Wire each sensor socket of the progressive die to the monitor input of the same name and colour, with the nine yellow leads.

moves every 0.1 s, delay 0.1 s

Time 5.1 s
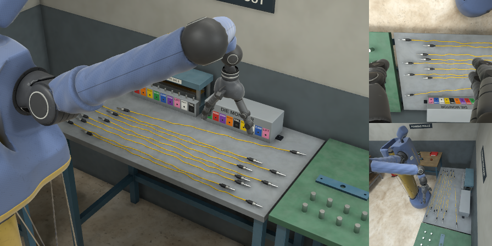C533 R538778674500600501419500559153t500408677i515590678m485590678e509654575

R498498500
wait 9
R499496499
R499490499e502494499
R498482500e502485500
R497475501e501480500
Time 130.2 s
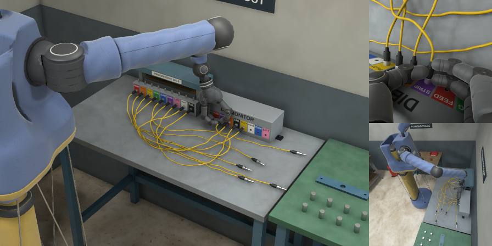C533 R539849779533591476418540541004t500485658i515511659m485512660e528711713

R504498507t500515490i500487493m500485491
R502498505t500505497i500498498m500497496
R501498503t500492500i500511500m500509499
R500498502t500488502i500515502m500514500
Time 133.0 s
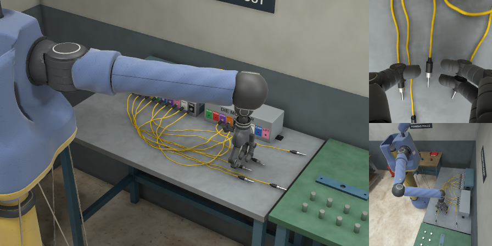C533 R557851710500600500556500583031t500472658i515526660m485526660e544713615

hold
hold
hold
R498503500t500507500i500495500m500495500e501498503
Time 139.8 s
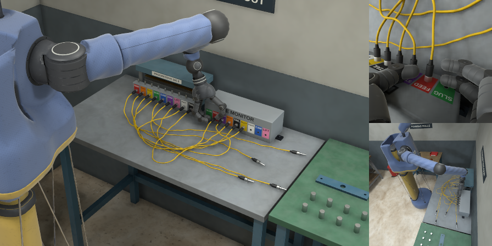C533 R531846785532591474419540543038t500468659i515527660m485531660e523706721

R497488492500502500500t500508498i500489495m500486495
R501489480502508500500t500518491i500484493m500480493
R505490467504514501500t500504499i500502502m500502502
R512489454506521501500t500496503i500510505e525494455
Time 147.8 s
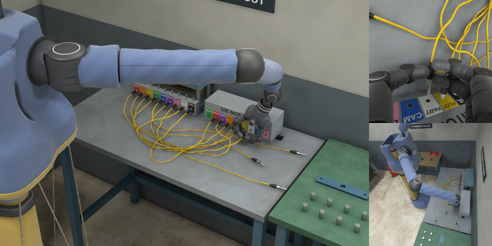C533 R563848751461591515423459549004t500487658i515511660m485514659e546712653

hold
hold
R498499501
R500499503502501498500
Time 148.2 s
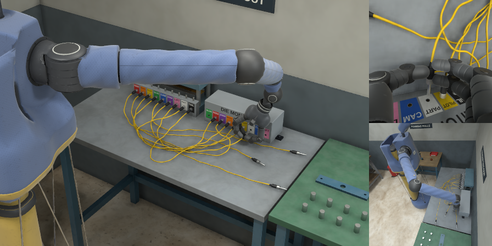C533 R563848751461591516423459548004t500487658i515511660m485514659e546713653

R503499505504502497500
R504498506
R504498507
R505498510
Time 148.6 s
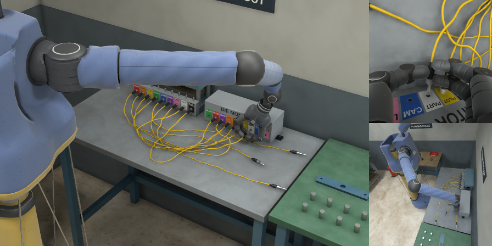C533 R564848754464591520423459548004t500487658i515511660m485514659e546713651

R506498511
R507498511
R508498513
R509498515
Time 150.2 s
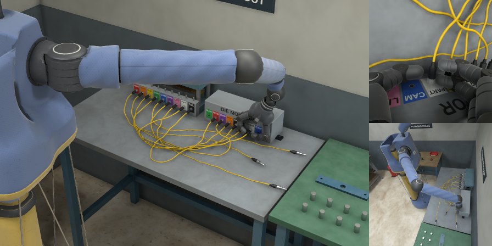C533 R569849760465591521422459547029t500473659i515525660m485524659e546715657

R500485497m500508502
R499486495498501501500i500499500m500505501
R497488494498503501500e501495502
R497488489497509500500m500498500
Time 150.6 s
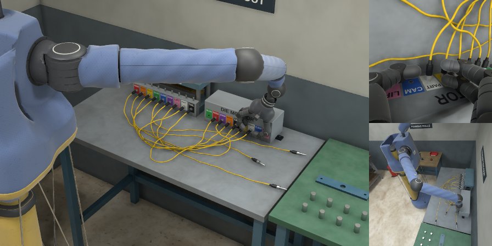C533 R569845758465591520423459548034t500472659i515526660m485531661e546713656

R498488484495516500500m500495499
R499490478493524499500
R499492476492530498500
R500494475491534498500
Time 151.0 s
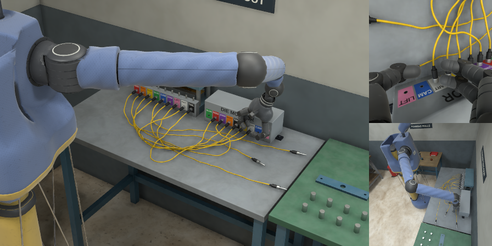C533 R569841751472593522440465572032t500472659i515526660m485527660e547711644

R500497476491535499500e500500475
R501498476491534499500
R501498476490534498500
R500499475490535498500
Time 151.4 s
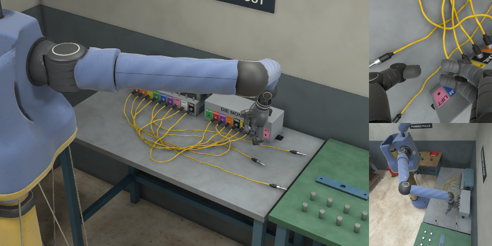C533 R570840740485597520485478596032t500472659i515526660m485526660e546711630

R501498476491534498500
R501498475491534498500
R501500476490534498500
R501507477490533499500e501500508
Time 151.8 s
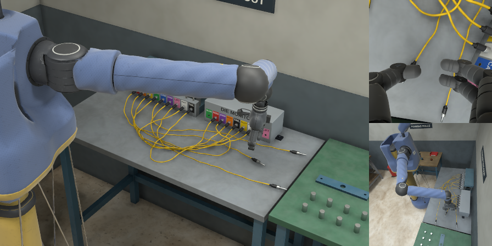C533 R571840729496599511536491593032t500472659i515526660m485526660e545712623

R501513480491531499500
R501519485493523498500
R500522490496514499500
R498516495498507499500
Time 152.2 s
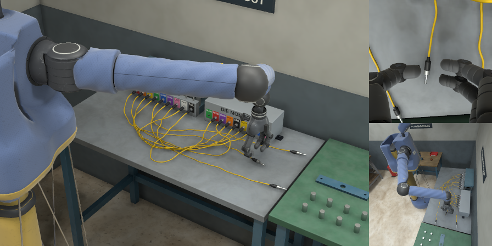C533 R573848721500600501570500572032t500472659i515526660m485526660e546713626

R498508498
R498502499
hold
hold
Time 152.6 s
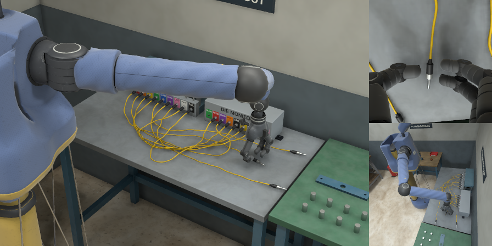C533 R572852720500600499573500569032t500472659i515526660m485526660e546715628

R499502499t500503500i500496500m500496500
R499507499501499501500t500504500i500495500m500495500
R499509499t500504500i500495500m500495500
R499509499t500504500i500495500m500495500
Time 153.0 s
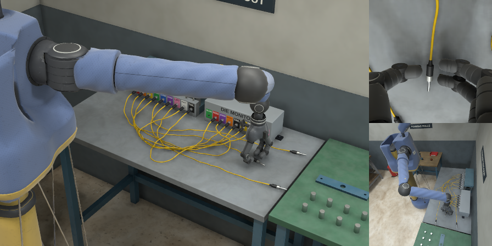C533 R572854720500600500572500569025t500475659i515522660m485523660e546715628

R498506500i500495500m500495500
R498502500t500503499i500495500m500495500
Rt500503500i500495500m500495500
Rt500504500i500495500m500496500
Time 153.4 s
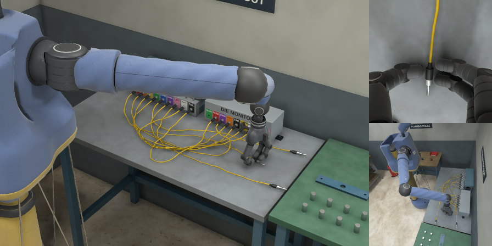C533 R572857720500600500572500569016t500479658i515516660m485517660e546716629

Rt500504500i500496500m500496500
Rt500504500i500496500m500496500
Rt500499500i500496500m500501500
Rt500503498i500498499m500498499
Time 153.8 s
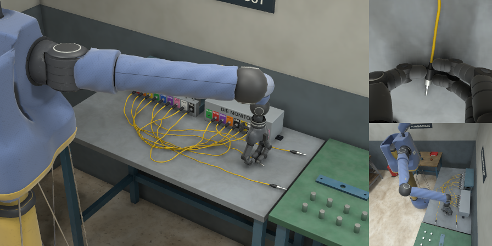C533 R572857720500600500572500569009t500482659i515512660m485514660e546716629

R499498499t500511494i500492496m500492496
R498489499t500518490i500487493m500486493
R498478500t500518489i500486492m500485492
R495469503499497500500t500518489i500485492m500484492
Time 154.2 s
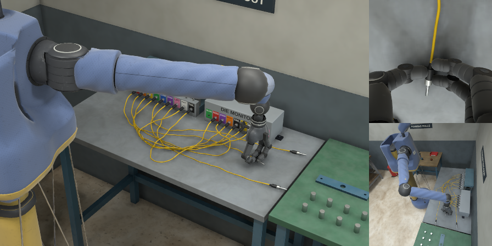C533 R572854720500600500572500570005t500485657i515511659m485513659e546716628

R490466508498493500500e502491508
R480471522495483501500e503490530
R471479534492472501500t500518489i500485491e503493550
R463489542490466501500e502495568
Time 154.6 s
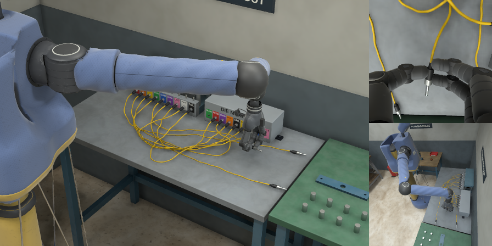C533 R567842727500600496557504582005t500485658i515510660m485513660e546712631

R460496545489463502500e497497575
R458498545489462502500e493497578
R458499544489462502500e488498579
R458498544490462501500
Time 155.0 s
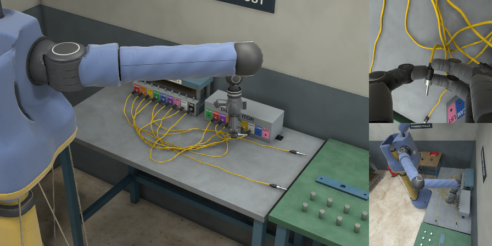C533 R550841746504598481505519598004t500485658i515510660m485513660e546709660

R458498544490462501500
R457499544490462502500e475497575
R459500543490463502500
R460504543490464501500t500515491i500487493m500485492
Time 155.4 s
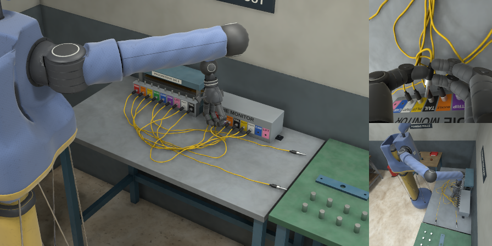C533 R532841765516595472450533580004t500485658i515510659m485513660e537708692

R463509538491467501500t500513492i500489494m500487493e468505562
R472512528493475501500t500511494i500490495m500488495e471502549
R482513517496485500500e478498535
R491510506499493500500t500513493i500489494m500487493e488499518
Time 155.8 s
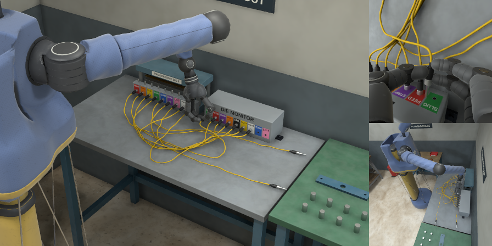C533 R519846780528591469421540547004t500485658i515510660m485513661e524707719

R497504502
R499501499
hold
hold
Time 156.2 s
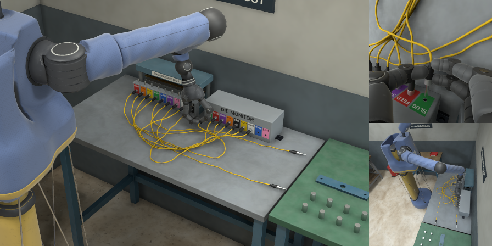C533 R518848781529591470419540544004t500485658i515510660m485513661e521707724

hold
R500498501499501501500e497501505
R501498502497502502500e492499511
R501498504e492496512
R501499504
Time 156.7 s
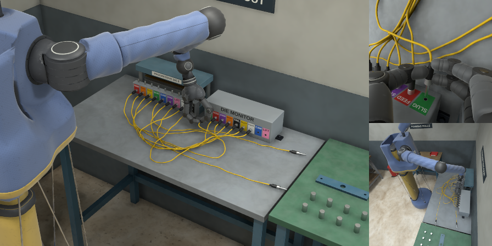C533 R518848782527591468419540544004t500485658i515510660m485513661e518705727

R503497505500501500500e495498507
R504499505
R505498509
R505498511t500514491i500488493m500486492
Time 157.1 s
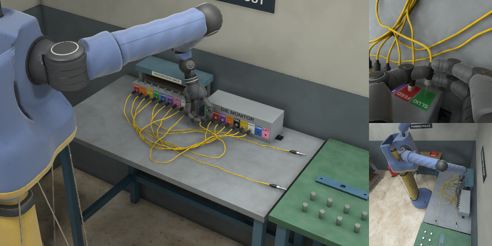C533 R520848784526591467420540545004t500485658i515510660m485513661e517704728

R506498512502499499500t500516490i500486492m500484491
R508498514504498498500t500518489i500485491m500483490
R509498515504498497500t500519488i500484490m500482489
R510497516504498498500
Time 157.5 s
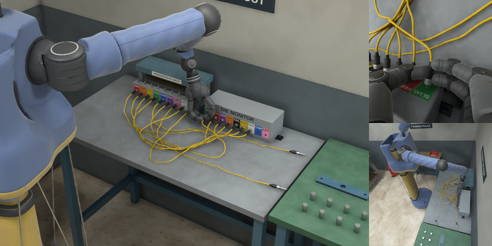C533 R523848788528591469420539544004t500485658i515510660m485513661e516705729

R507497514
R507497513501501499500
hold
hold
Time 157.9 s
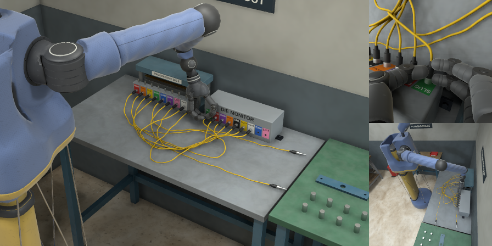C533 R524848789531591473419540543004t500485658i515511660m485513661e516705729

R504497509i500483491
R502497506t500512492i500491494m500489492
R501497504t500498499i500505498m500503497
R500497502t500489501i500514500m500512499
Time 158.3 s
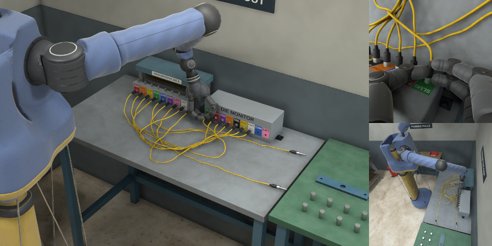C533 R524848790531591474419540543005t500485658i515511660m485513661e517705728

R498497502t500486502i500516501m500514499
R496496501t500488501m500514500
R495491501t500494501i500505500m500511500
R493486500t500499499i500501500
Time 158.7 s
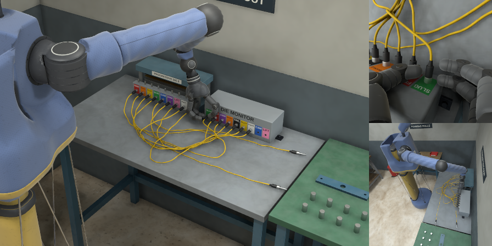C533 R524848790531592475419539543030t500473659i515525660m485525659e518704728

R489486490499502500500e501493498
R488488478500503500500t500502499m500500501e507492490
R498489468501507500500t500501500m500496500
R511488463503512501500m500495500
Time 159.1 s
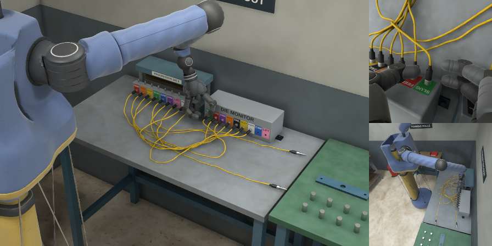C533 R520844786530592474420539545035t500472658i515526660m485531660e519700725

R527491459505518501500
R540493457506522501500e531501445
R546495456507524501500e529500441
R546497457507524501500
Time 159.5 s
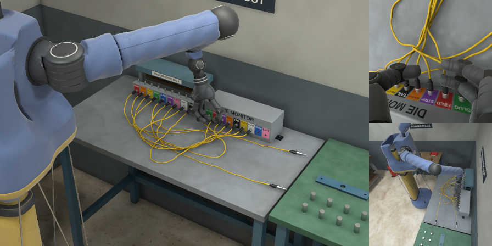C533 R531840768523594474433535566032t500472658i515526660m485526660e532698704

R545498457507524501500
R546498457507524501500
R548498458508524500500e515508442
R549498459508524500500e511505446
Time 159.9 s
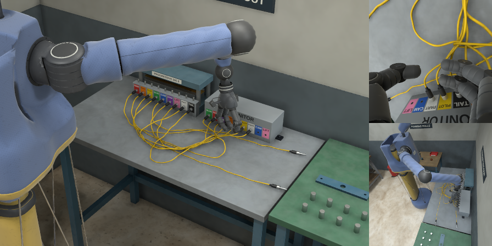C533 R552840750512597478462525589032t500472658i515526660m485526660e542700676

R549498461508524500500
R550498462508524500500
R552498467507524500500
R556500472507524501500e502509474
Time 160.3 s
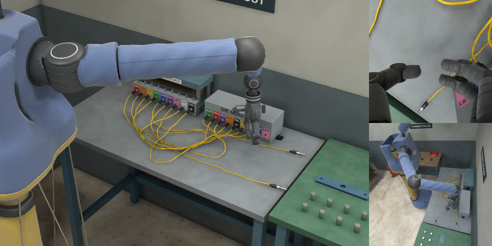C533 R577840731504599488502512599032t500472658i515526660m485526660e547704647

R557506477507523500500e501511486
R554513483507521499500e501513497
R546519497505516499500
R538520513504510499500
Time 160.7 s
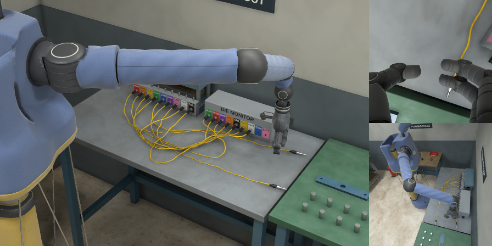C533 R599844722499600497532503595032t500472658i515526660m485526660e547707642

R530515530e496526550
R524508535e493526555
R511503525
R501499509
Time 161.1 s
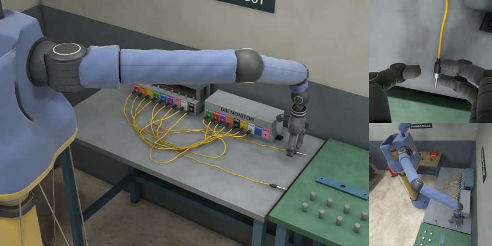C533 R614851732499600500541500591032t500472658i515526660m485526660e545715660

hold
hold
R498498501
hold
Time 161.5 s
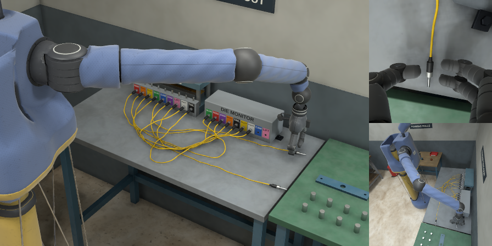C533 R615851734500600500541500591032t500472658i515526660m485526660e545716662

R498501501t500504500i500495500m500495500
R497505500
R496509499i500495500
R497510499t500503500i500495500m500495500
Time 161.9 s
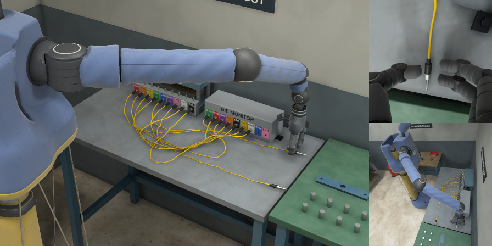C533 R615853735500600500540500591026t500475659i515523660m485523660e545717663

R498509499t500503500i500495500
R498505499t500503500i500495500m500495500
Rt500504500i500495500m500496500
R498501499i500496501m500496501
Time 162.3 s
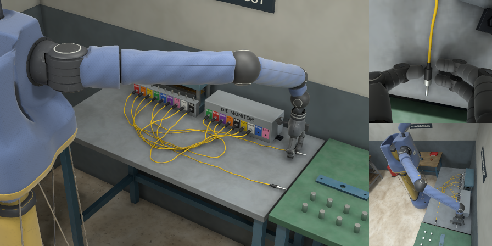C533 R615857735500600500540500591017t500478658i515517659m485518659e545719664

Rt500504501i500496501m500496501
Rt500504501i500496501m500496501
Rt500499500i500495500m500499500
Rt500500499i500499500
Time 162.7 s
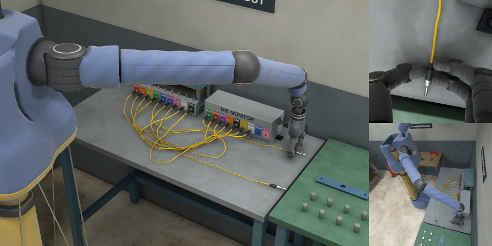C533 R615857735500600500540500591009t500482659i515512660m485514660e545719664

Rt500508496i500494497m500494497
R495495494t500515492i500490494m500489494
R490484487t500519489i500486492m500485492
R486472484500499500500t500518489i500485492m500485492
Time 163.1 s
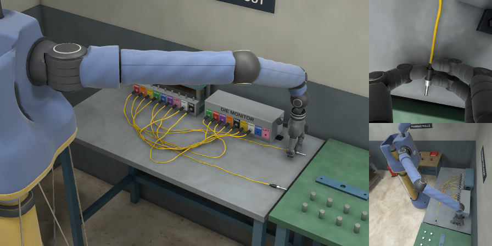C533 R614856733500600500540500592006t500484657i515511659m485513659e545717659

R482465485501496501500
R476467489503488502500m500484492
R468475494506478504500t500518489e502486470
R462485499508470505500
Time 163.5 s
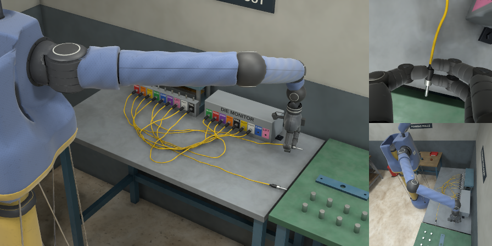C533 R607844728500600503532498595005t500485658i515511659m485512659e547711645

R460493504510466506500
R459498507510464507500
R462499511510463506500i500484491
R464499514511463506500
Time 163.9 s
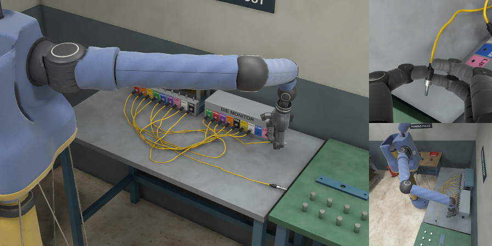C533 R588840730487598514477483596004t500485658i515511660m485512660e546708633

R466500517511463507500e501499519
R468502519511463506500e501504525
R470506521510465506500e501511532
R476512518508472505500e500512535
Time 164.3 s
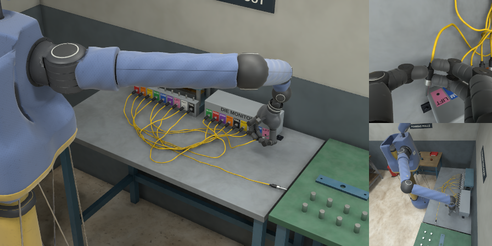C533 R573841738470594517433467566004t500485658i515510660m485512660e547709640

R486513516506481503500e500509534
R495511513504489502500
R501509511
R504502508
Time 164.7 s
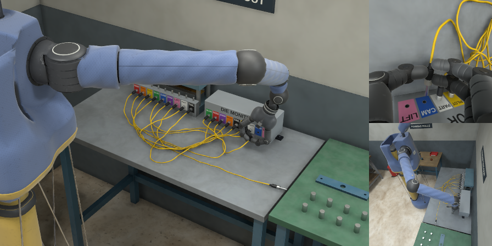C533 R568847744462591515420459544004t500485658i515510660m485512660e547711649

R502499504
hold
R498498499
hold
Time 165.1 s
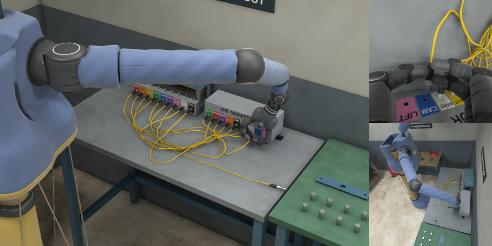C533 R570848747462591515420459544004t500485658i515510660m485512660e546712653

hold
hold
R500498499502501498500
R501498499504502497500
